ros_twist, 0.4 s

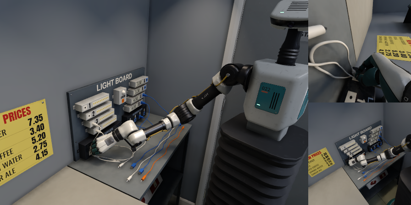R 484 -620 48, 29 -71 -64, 94 33 6, 0, tips 17 44 123, 17 54 125, 7 44 68, -9 41 60, -21 40 54. Base. Camera 900 194 701, -66 -65 -38, -71 70 6

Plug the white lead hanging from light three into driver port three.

twist: {linear: {x: 0.001, y: -0.001, z: 0.001}, angular: {x: 0.00, y: 0.00, z: 0.00}}
gripper: {position: 0.000}
thumb: {thumb_x: -0.005, thumb_y: -0.028, thumb_z: 0.011}
index: {index_x: -0.006, index_y: 0.027, index_z: 0.012}
middle: {middle_x: 0.000, middle_y: 0.000, middle_z: 0.000}
ring: {ring_x: -0.002, ring_y: 0.000, ring_z: 0.003}
little: {little_x: -0.001, little_y: 0.000, little_z: 0.003}
cmd_vel: {linear: {x: 0.000, y: -0.001}, angular: {z: 0.000}}
